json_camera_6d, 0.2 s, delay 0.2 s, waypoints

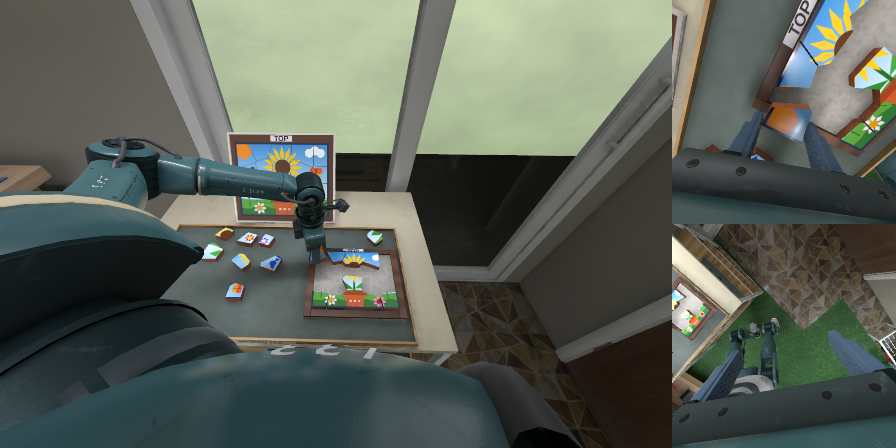R 444 36 87, 0 69 72, 85 38 -37, 110. L -60 74 659, -1 69 72, 24 70 -67, 53. Base. Head 32 46. Camera 1369, 0 -69 -72
{"right": {"position": [0.444, 0.036, 0.087], "rotation": [0.529, -0.610, 0.590, 0.849, 0.380, -0.367], "gripper": 0.110}, "left": {"position": [-0.060, 0.074, 0.659], "rotation": [0.971, -0.164, 0.173, 0.238, 0.704, -0.669], "gripper": 0.053}, "base": [0.000, 0.000, 0.000], "head": [0.557, 0.802]}

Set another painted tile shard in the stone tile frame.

{"right": {"position": [0.444, 0.036, 0.087], "rotation": [0.529, -0.610, 0.590, 0.849, 0.381, -0.367], "gripper": 0.110}, "left": {"position": [-0.044, 0.078, 0.664], "rotation": [0.966, -0.184, 0.181, 0.258, 0.699, -0.667], "gripper": 0.043}, "base": [-0.001, 0.001, 0.000], "head": [0.543, 0.791]}
